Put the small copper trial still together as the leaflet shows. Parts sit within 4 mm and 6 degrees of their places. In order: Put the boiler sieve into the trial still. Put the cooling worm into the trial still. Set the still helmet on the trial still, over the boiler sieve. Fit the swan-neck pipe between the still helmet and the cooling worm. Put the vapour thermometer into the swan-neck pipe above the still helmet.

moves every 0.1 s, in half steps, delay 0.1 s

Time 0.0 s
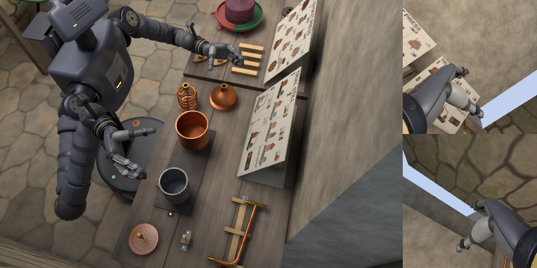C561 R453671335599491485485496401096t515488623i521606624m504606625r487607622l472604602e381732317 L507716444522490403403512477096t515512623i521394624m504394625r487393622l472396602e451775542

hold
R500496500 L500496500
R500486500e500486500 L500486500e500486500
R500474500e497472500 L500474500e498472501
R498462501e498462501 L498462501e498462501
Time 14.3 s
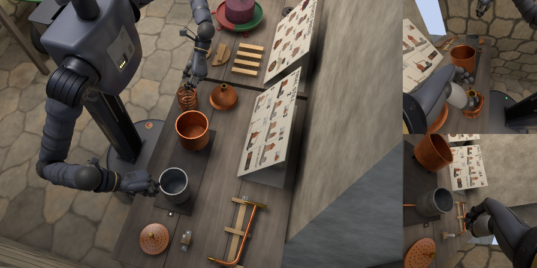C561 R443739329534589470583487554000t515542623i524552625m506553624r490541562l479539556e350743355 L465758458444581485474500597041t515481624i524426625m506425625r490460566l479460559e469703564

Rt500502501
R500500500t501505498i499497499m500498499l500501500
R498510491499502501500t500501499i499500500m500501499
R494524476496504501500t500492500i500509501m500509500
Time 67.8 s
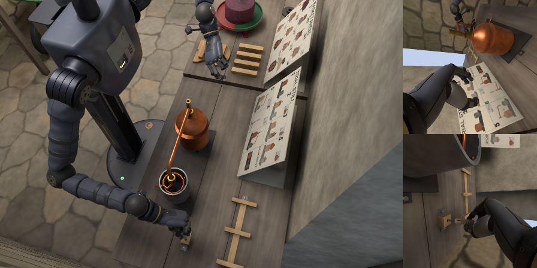C561 R466776303523579444593499537001t515537624i515561625m507544564r490542557l479541552e360744347 L505732449556581482531500595045t515483625i524423625m506424626r490459566l479461559e482667555

R519436539504488496500m500501498r499501499l500501499
R525430555506482495500
R527426567507478493500
R527424573507476493500
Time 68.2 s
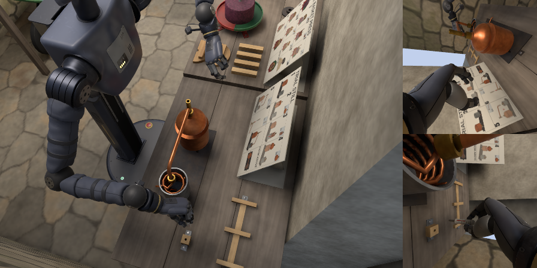C561 R472761314533580450587494548001t515537624i515561625m507545562r489542556l478542551e361741343 L505732449556581482531500595045t515483625i524423625m506424626r490459566l479461559e483667555

R525424574506476492500
R522424574506474492500e521488476
R520424573506472495500e527486473
R515424575504470496500
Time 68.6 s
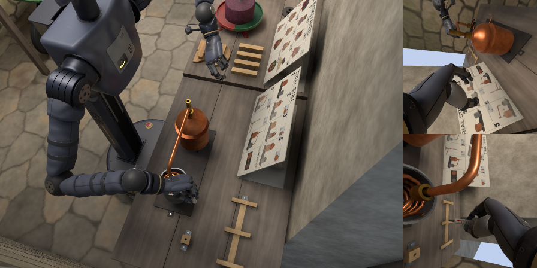C561 R476747329544580459578488562001t515537624i515561625m507545562r489542556l478542551e364739339 L505732449556581482531500595045t515483625i524423625m506424626r490459566l479461559e482667555

R514424576503468495500
R509424577502468496500
R505424578500468497500
R501426579500466497500
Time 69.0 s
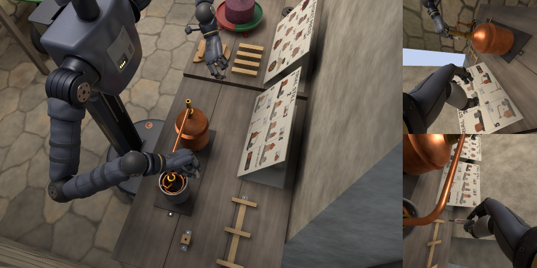C561 R479729348555579473559486579001t515537624i515561625m507545562r489542556l478542551e373732330 L505732449556581482531500595045t515483625i524423625m506424626r490459566l479461559e483667555

R498430582499464499500e557478474
R495432585497464500500
R493436586496464498500
R489440587494464500500
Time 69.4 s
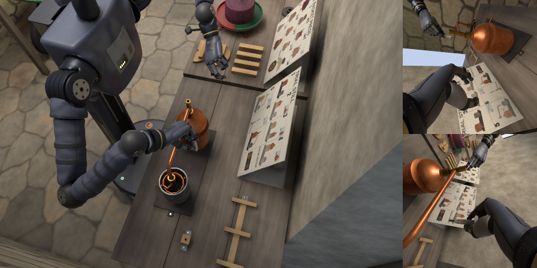C561 R479716364560578485539487591001t515537624i515561625m507545562r489542556l478542551e383728325 L505732449556581482531500595045t515483625i524423625m506424626r490459566l479461559e482667555

R486444590493462501500
R484446594493462501500
R484452597493462501500e607478512
R483460598493464501500e608480522
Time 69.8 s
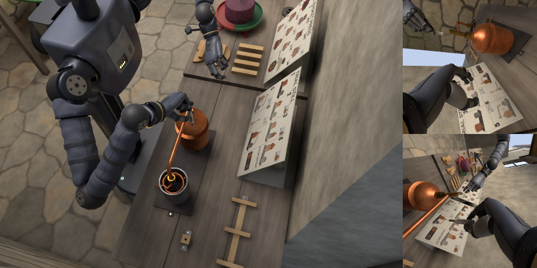C561 R475703387563578499510494599001t515537624i515561625m507545562r489542556l478542551e407721324 L505732449556581482531500595045t515483625i524423625m506424626r490459566l479461559e483667555

R483470590493468501500
R484480578493472501500
R487492557496478501500
R492502536497484500500
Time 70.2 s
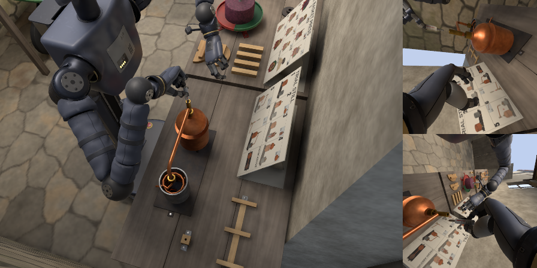C561 R472699403561579507490499600001t515537624i515561625m507545562r489542556l478542551e422717328 L505732449556581482531500595045t515483625i524423625m506424626r490459566l479461559e483667555

R496504517
hold
hold
hold
R501502499
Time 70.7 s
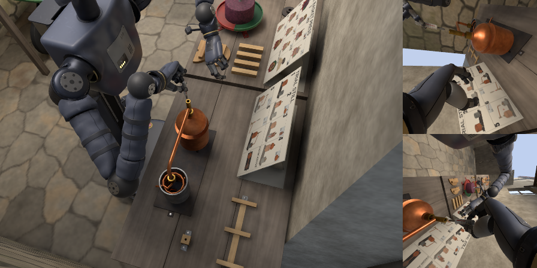C561 R471699406561579509485500599001t515537624i515561625m507545562r489542556l478542551e426717330 L505732449556581482531500595045t515483625i524423625m506424626r490459566l479461559e483667555

R501506499
R501508499
R501508499
R503506500
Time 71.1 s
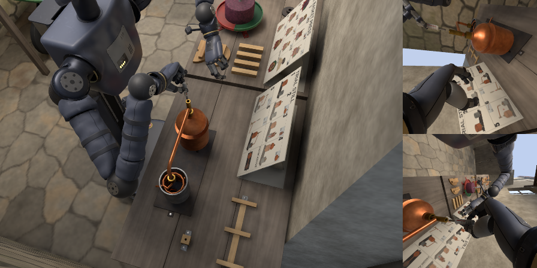C561 R472700406561579509486500599001t515537624i515561625m507545562r489542556l478542551e425718330 L505732449556581482531500595045t515483625i524423625m506424626r490459566l479461559e482667555

R503508500
R500508500
R499510499
R500510500
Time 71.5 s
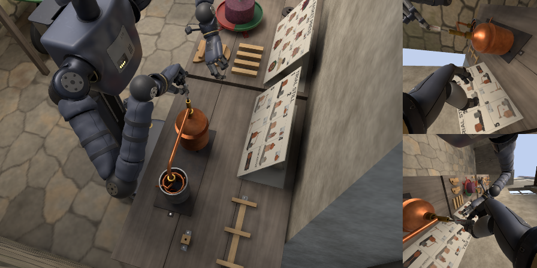C561 R472702406561579509485500599001t515537624i515561625m507545562r489542556l478542551e423719330 L505732449556581482531500595045t515483625i524423625m506424626r490459566l479461559e482667555

R500512500
R500510500
hold
hold
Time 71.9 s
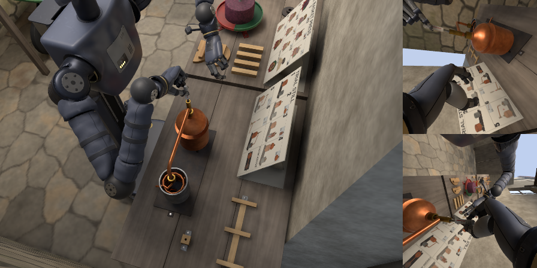C561 R472704406561579509486500599001t515537624i515561625m507545562r489542556l478542551e422720330 L505732449556581482531500595045t515483625i524423625m506424626r490459566l479461559e482667555

Rt501507498r500501500
hold
R500502500
R500506500
R499510499
R499510499
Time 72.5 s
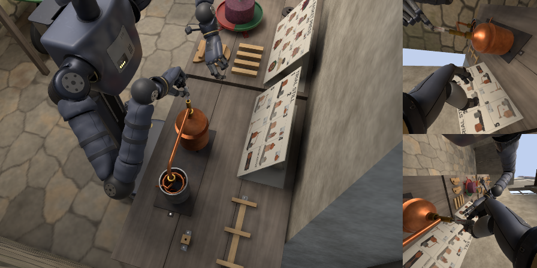C561 R472705406561579509486500599002t515537624i515561625m507545562r490543556l478542551e422721330 L505732449556581482531500595045t515483625i524423625m506424626r490459566l479461559e482667555

R500510500
R499512501
R499512501
R499510499
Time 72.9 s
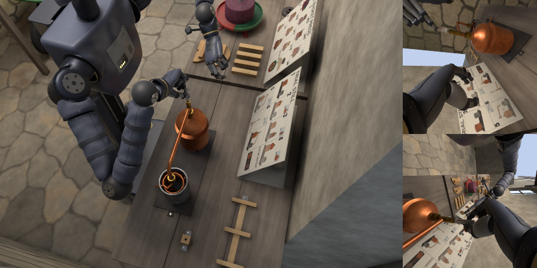C561 R472708406561579509486500599002t515537624i515561625m507545562r490543556l478542551e420722330 L505732449556581482531500595045t515483625i524423625m506424626r490459566l479461559e482667555

R499508499
hold
hold
hold
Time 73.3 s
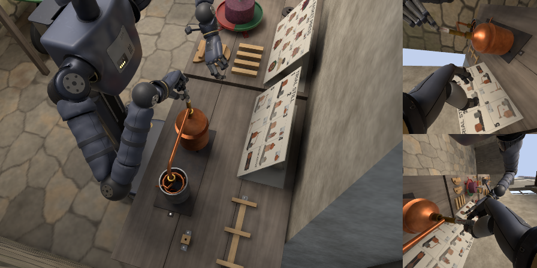C561 R472709406561579509486500599001t515537624i515561625m507545562r490543556l478542551e418723330 L505732449556581482531500595045t515483625i524423625m506424626r490459566l479461559e482667555

Rt500505498i501494498
Rt500501500i500499500
Rt500499500i500501500
Rt500498500i500503500
Rt500497500i500504500
Rt500493500i499505500m500500501r500499501l500500501
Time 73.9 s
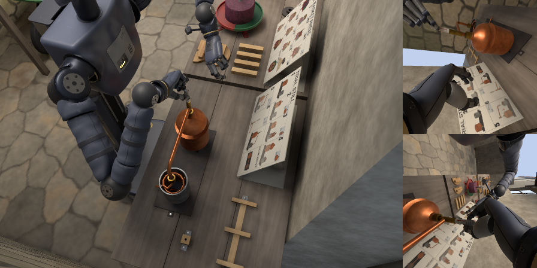C561 R472709405561579509486500599005t515534624i515563625m507545562r490543556l478542551e418723330 L505732449556581482531500595045t515483625i524423625m506424626r490459566l479461559e482667555

Rt500491500i499505500m500499505r500498503l501498503
Ri500503500m500498507r501497504l501498505
Rm500499508r500499506l500499504
Rl500500502
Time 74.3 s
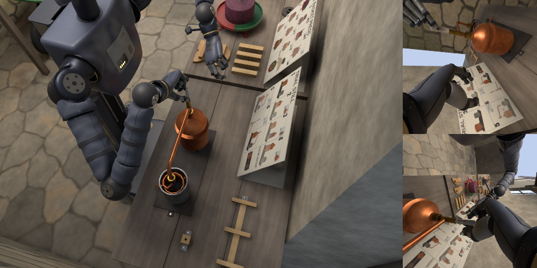C561 R472709405561579509486500599015t515526624i515569625m507543568r490540560l478540555e418723330 L505732449556581482531500595045t515483625i524423625m506424626r490459566l479461559e482667555

R499494501t500495500i500504500m499500504r500499503l500500502
R493480498t500491500i500508500r500500502
R487464498m500500502r500500502l500500502
R485458498t500496500r500500502
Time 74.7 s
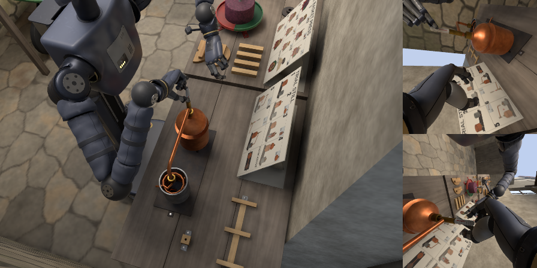C561 R471707405561579509486500599022t515521624i515573626m506543573r490540564l478540557e419722329 L505732449556581482531500595045t515483625i524423625m506424626r490459566l479461559e482667555

R485460495l501500501
R485468484500500503500l501500501e506482492
R482476468e487488485
R478482448501504501500l500499501e459492475
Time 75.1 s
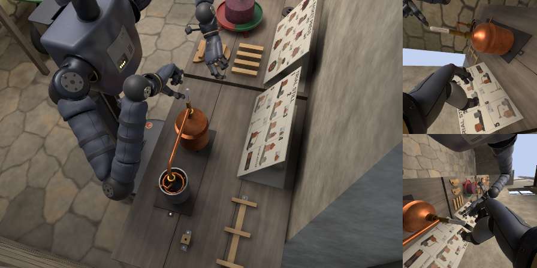C561 R468699404561579509485500599028t515517624i515577626m507543574r490540566l479540559e422717328 L505732449556581482531500595045t515483625i524423625m506424626r490459566l479461559e482667555

R476490433501508501500e435496469
R474500432500510500500e425502473
R478506439499510499500
R484506455499508499500
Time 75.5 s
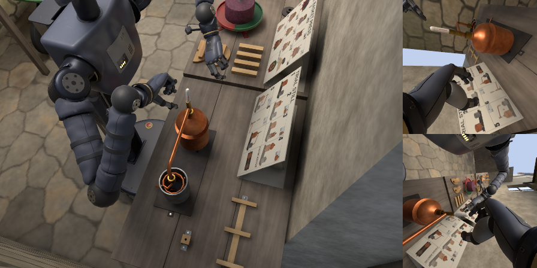C561 R463697391561579507490499600028t515517624i515577626m507543574r490540566l478539560e410716322 L505732449556581482531500595045t515483625i524423625m506424626r490459566l479461559e482667555

R490504471
R497504487497502500500
hold
hold
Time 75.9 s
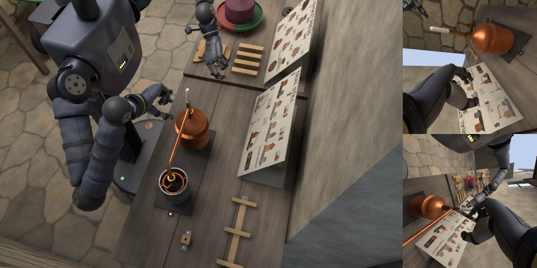C561 R461698384562579504494500600028t515517624i515577626m507543574r490540566l478539560e401717320 L505732449556581482531500595045t515483625i524423625m506424626r490459566l479461559e482667555

R507500517500498500500t500502500i500498500
R515502538500496500500t500505500i500495500
R523506557500494500500t500505500i500495500
R528508568500492500500t500505500i500495500
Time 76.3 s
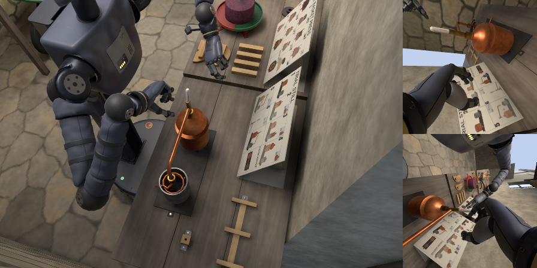C561 R462698388561579504493500600025t515519624i515575626m507543574r490540566l478539560e406717321 L505732449556581482531500595045t515483625i524423625m506424626r490459566l479461559e482667555

R530506570501492499500t501500500i500499500
R526504563501492499500t500505499i500494499m500500499r500500499l501501499
R518504548t500502500i500498500m499500500r500501500l501500500
R512504532500496500500t500503499i500496499
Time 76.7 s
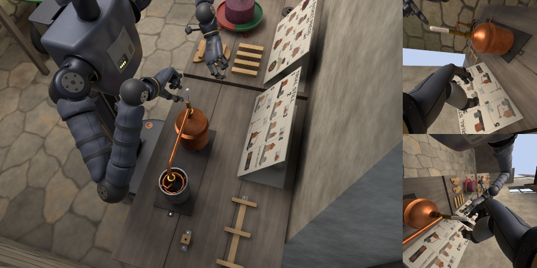C561 R469700403561579508486500599017t515524624i515569625m507543574r490540565l479539559e423717328 L505732449556581482531500595045t515483625i524423625m506424626r490459566l479461559e482667555

R506502516t500500501i500501500m500500501r500500501
hold
Rt500499500
hold
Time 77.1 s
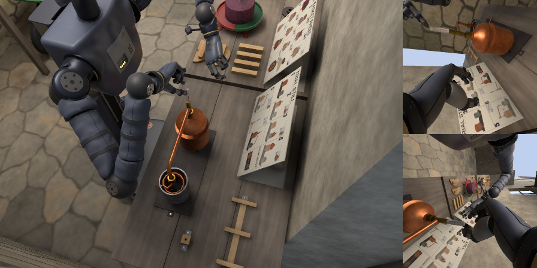C561 R470700406561579509485500599016t515525625i515569625m506543574r490540566l479539560e425717329 L505732449556581482531500595045t515483625i524423625m506424626r490459566l479461559e482667555

R500500500
R506510500
R511522501503500500500
R511530501
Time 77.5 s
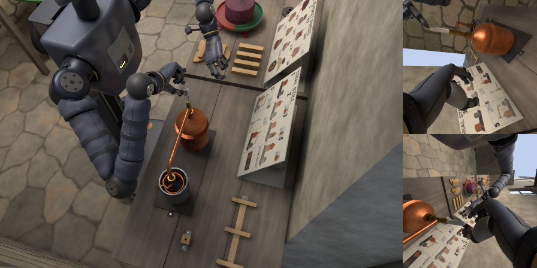C561 R471701406561579509485500599017t515524624i515569625m506543574r490540566l479539560e424717329 L505732449556581482531500595045t515483625i524423625m506424626r490459566l479461559e482667555

R511532501e483528507
R507528499e484524509
R503520500e487516503
R500510500
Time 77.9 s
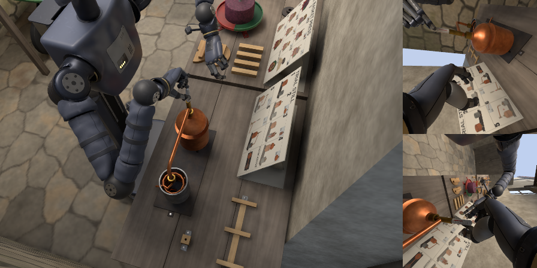C561 R473708406561579510485499599017t515524624i515569625m506543574r490540566l479539560e420723331 L505732449556581482531500595045t515483625i524423625m506424626r490459566l479461559e483667555

R500504500
hold
Rt500503500i500497500
Rt500504500i500496500
Rt500504500
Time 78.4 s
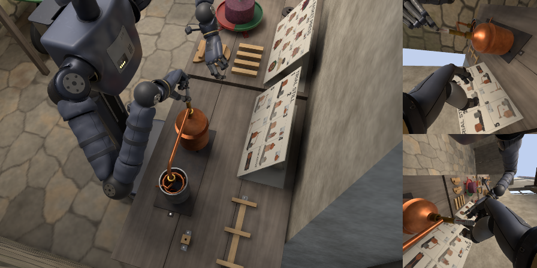C561 R473709406561579510485499599015t515526624i515568625m506543574r490540566l479539560e420724331 L505732449556581482531500595045t515483625i524423625m506424626r490459566l479461559e482667555

Rt500504500i500496500
Ri500496500
Rt500503500i500496500
Rt500503500i500496500
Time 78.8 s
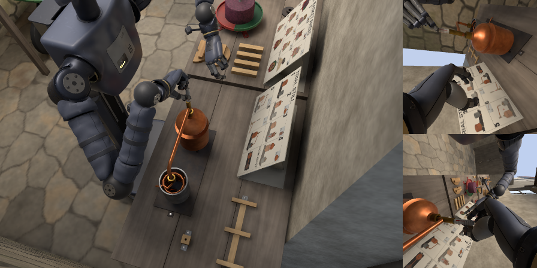C561 R473709406561579510485499599009t515530624i516563625m506543574r490540566l479539560e420724331 L505732449556581482531500595045t515483625i524423625m506424626r490459566l479461559e482667555

Rt500503500i500496500
Rt499503500i500496500
Rt500504500i501495500
Rt500503499i500497499m500500499r500500499l500500499
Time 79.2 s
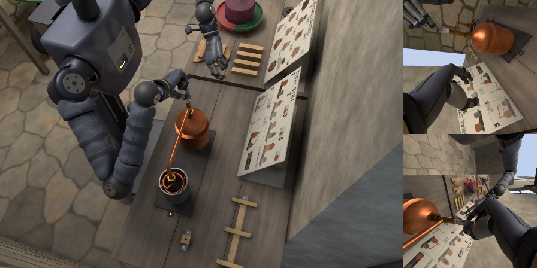C561 R473709406561579510485499599004t515533624i516560626m506543574r490540566l479539560e420724331 L505732449556581482531500595045t515483625i524423625m506424626r490459566l479461559e482667555

Rt501506498i501494497m500500497r500500497l500500498
Rl500500497
Rt501508498i501493498m500500497r500500497
Rm500500497r500500497l501501497
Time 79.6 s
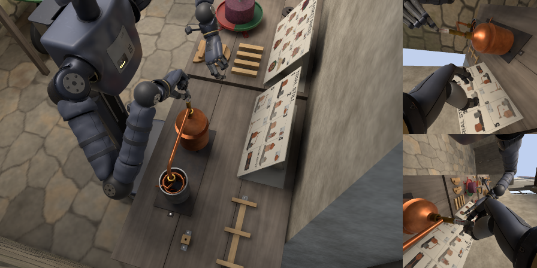C561 R473709406561579510485499599003t515533624i516558625m506543572r490540564l479539557e420724331 L505732449556581482531500595045t515483625i524423625m506424626r490459566l479461559e482667555

Rm500500497r500500497
Rm500500497r500500497l500501498
hold
R497498500500500494500m500500497r500501498l500501498
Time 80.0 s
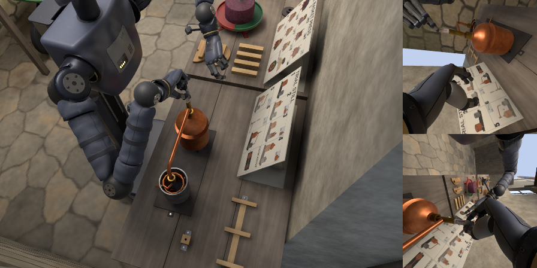C561 R473709406561579510485499599002t515534624i516558625m507544568r490540560l479540554e420724331 L505732449556581482531500595045t515483625i524423625m506424626r490459566l479461559e482667555

R494498500502500490500
R492498499504500489500
R492500499504500489500m500501498r499501499
R497502500501500492500
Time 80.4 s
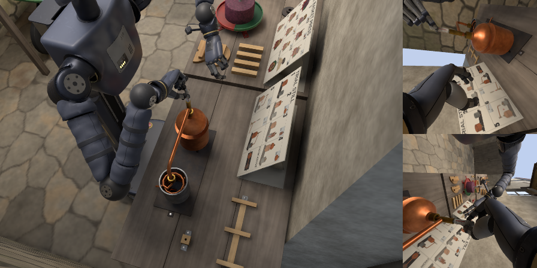C561 R472708406566574511485498599002t515534624i516558625m507544566r490541559l479541553e417725330 L505732449556581482531500595045t515483625i524423625m506424626r490459566l479461559e482667555

R500504500
R500504500
hold
hold
